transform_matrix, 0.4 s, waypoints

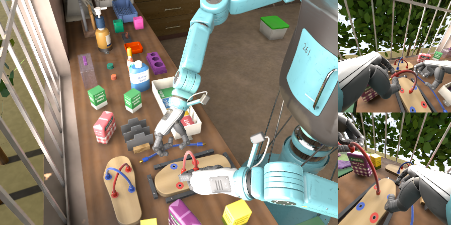R 560 96 80, -19 51 -84, 94 34 0, 23, tips 16 20 106, 17 73 107, 6 44 74. L 530 217 160, 13 -70 -70, -98 -17 0, 1, tips 16 -35 105, 19 -57 108, 6 -45 63. Base. Camera 642 561 707, -10 -71 -69, -99 14 0
right matrix: -0.286 0.940 -0.186 0.560 0.789 0.341 0.511 0.096 0.544 0.000 -0.839 0.080; gripper: 0.023; thumb: 0.016 0.020 0.106; index: 0.017 0.073 0.107; middle: 0.006 0.044 0.074
left matrix: 0.120 -0.985 0.126 0.530 -0.695 -0.174 -0.698 0.217 0.709 -0.004 -0.705 0.160; gripper: 0.001; thumb: 0.016 -0.035 0.105; index: 0.019 -0.057 0.108; middle: 0.006 -0.045 0.063
base: 0.000 0.000 0.000

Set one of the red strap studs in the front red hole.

right matrix: -0.293 0.937 -0.190 0.560 0.787 0.349 0.509 0.098 0.544 0.000 -0.839 0.074; thumb: 0.016 0.021 0.106
left matrix: 0.121 -0.985 0.127 0.530 -0.696 -0.175 -0.696 0.215 0.708 -0.005 -0.707 0.157; gripper: 0.000; thumb: 0.020 -0.051 0.097; index: 0.023 -0.038 0.093
